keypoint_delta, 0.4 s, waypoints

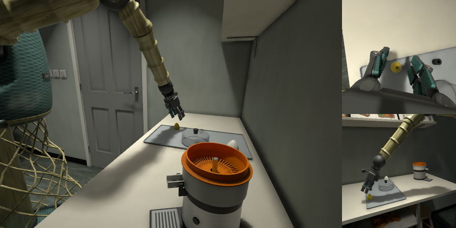R 50 275 974, 35 86 37, 72 0 -69, 58. Base. Camera 1233, 1 26 96, 100 -2 0

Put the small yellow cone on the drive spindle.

R501562497 B500500500
